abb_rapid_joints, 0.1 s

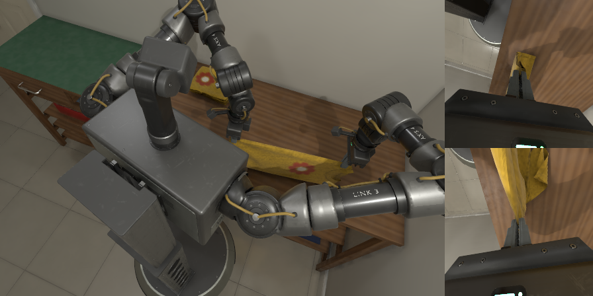R joints 128 52 -128 114 -75 18 -145, 460 -397 172, 0 0 -100, 93 37 0, 4. L joints 117 -8 -95 122 -68 18 154, 316 -37 173, 0 0 -100, 93 38 0, 4. Torso joints 698. Base. Camera -163 -285 942, 46 28 -84, 58 -81 4
T_ROB_R: MoveAbsJ [128.2,52.3,-128.3,114.4,-75.0,17.8,-145.1], vmax, fine, tool0;
T_ROB_R: g_MoveTo 3.7;
T_ROB_L: MoveAbsJ [116.8,-8.1,-94.9,121.8,-68.2,17.9,154.4], vmax, fine, tool0;
T_ROB_L: g_MoveTo 3.6;
Set_torso [698.0];
Set_base [0.0,0.0,0.0];

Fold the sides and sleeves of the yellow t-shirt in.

T_ROB_R: MoveAbsJ [127.4,51.4,-128.2,113.2,-74.6,17.7,-145.4], vmax, fine, tool0;
T_ROB_R: g_MoveTo 0.6;
T_ROB_L: MoveAbsJ [116.5,-7.4,-95.4,121.5,-68.3,17.7,153.3], vmax, fine, tool0;
T_ROB_L: g_MoveTo 1.9;
